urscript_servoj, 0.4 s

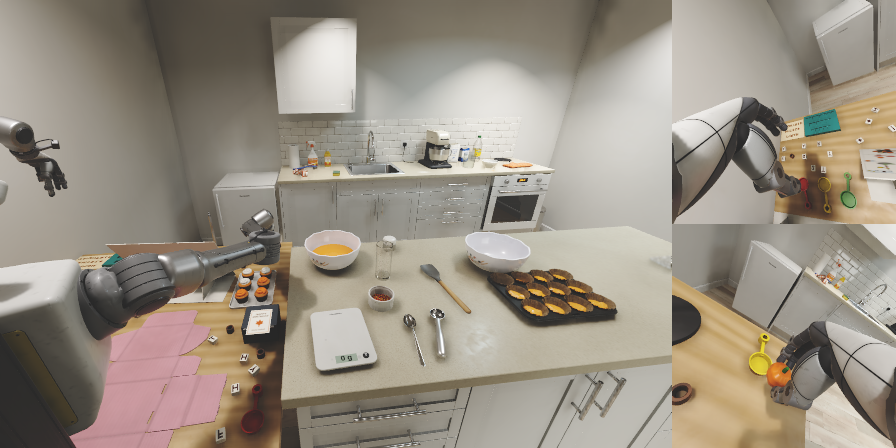R joints 43 65 -45 61 56 -41 40, 747 -675 100, 12 2 -99, 89 -45 10, 35, tips 14 24 134, 26 76 135, 6 75 135, -11 46 60. L joints 108 30 -66 39 -104 81 -148, 803 24 493, 0 0 -100, -100 0 0, 79, tips 11 -3 133, 26 -99 136, 7 -99 135, -11 -43 72. Torso joints 736. Base. Camera -533 -347 779, 79 -46 -41, -51 -86 -1
servoj([0.7428, 1.1404, -0.7888, 1.0587, 0.9802, -0.7185, 0.6921]) # right
rq_move(169) # right
set_thumb([0.014, 0.024, 0.134]) # right
set_index([0.026, 0.076, 0.135]) # right
set_middle([0.006, 0.075, 0.135]) # right
set_ring([-0.011, 0.046, 0.060]) # right
servoj([1.8918, 0.5200, -1.1581, 0.6760, -1.8171, 1.4119, -2.5812]) # left
rq_move(60) # left
set_thumb([0.011, -0.003, 0.133]) # left
set_index([0.026, -0.099, 0.136]) # left
set_middle([0.007, -0.099, 0.135]) # left
set_ring([-0.011, -0.043, 0.072]) # left
set_torso([0.736])
set_base([0.000, 0.000, 0.0000])

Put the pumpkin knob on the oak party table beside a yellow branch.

servoj([0.6885, 1.1145, -0.7814, 0.9570, 1.0106, -0.6259, 0.6335]) # right
rq_move(206) # right
set_thumb([0.014, 0.041, 0.131]) # right
set_index([0.025, 0.066, 0.133]) # right
set_middle([0.006, 0.068, 0.133]) # right
set_ring([-0.011, 0.046, 0.061]) # right
servoj([1.8908, 0.5210, -1.1579, 0.6762, -1.8167, 1.4118, -2.5819]) # left
set_thumb([0.010, -0.003, 0.133]) # left
set_index([0.025, -0.098, 0.135]) # left
set_middle([0.006, -0.099, 0.135]) # left
set_ring([-0.011, -0.044, 0.071]) # left
